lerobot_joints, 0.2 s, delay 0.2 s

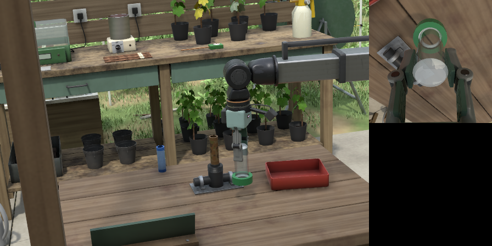R joints -6 90 146 146 0 -90 -155, 798 72 143, 0 0 -100, 33 94 0, 37. Torso joints 702. Base. Camera 834 1680 770, 7 -95 -31, -100 -5 -7
{"j1.pos": -5.5, "j2.pos": 89.9, "j3.pos": 146.4, "j4.pos": 146.4, "j5.pos": -0.2, "j6.pos": -90.1, "j7.pos": -154.9, "grip.pos": 38, "t1.pos": 702.1, "forward.pos": 0.0, "left.pos": 0.0, "turn_left.pos": 0.0}

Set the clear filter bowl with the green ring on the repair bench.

{"j1.pos": -5.5, "j2.pos": 85.2, "j3.pos": 147.6, "j4.pos": 147.6, "j5.pos": -0.2, "j6.pos": -85.3, "j7.pos": -155.0, "grip.pos": 32, "t1.pos": 702.2, "forward.pos": -0.1, "left.pos": 0.0, "turn_left.pos": 0.0}
